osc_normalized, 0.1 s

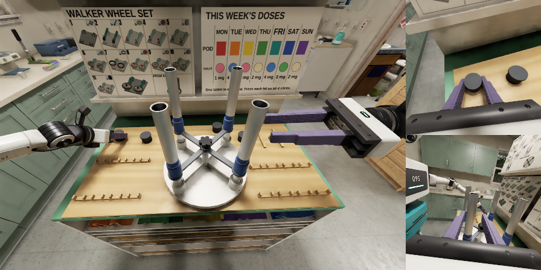R 378 -167 291, 17 97 -15, 99 -17 1, 50. L 644 359 36, 71 -12 -69, -17 -99 0, 48. Base. Head -3 44. Camera 152 -4 493, 72 -4 -69, -5 -100 0

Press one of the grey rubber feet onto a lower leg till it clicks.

[0.101, -0.021, -0.075, -0.028, 0.013, -0.033, 0.22, -0.030, -0.027, 0.097, -0.002, -0.002, -0.028, 0.41, 0.000, 0.000, 0.000, 0.000, 0.000]
